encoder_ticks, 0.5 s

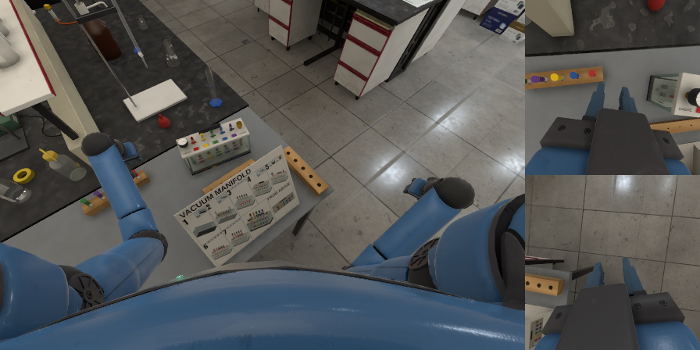R joints 52 -2 125 6 -95 -10, 357 -528 225, 37 -30 -88, -63 -78 0, 36. L joints 27 18 94 4 -88 -7, 576 456 194, 40 13 -91, 34 -94 1, 29. Torso joints 827. Base. Camera 95 -4 885, 48 -3 -88, -6 -100 0
2638,2030,3468,2119,965,1929,36,2361,2258,3118,2094,1049,1970,29,827,0,0,2048

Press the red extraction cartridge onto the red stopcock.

2639,2031,3466,2120,966,1928,36,2429,2307,2879,2125,1242,1865,29,827,0,0,2048
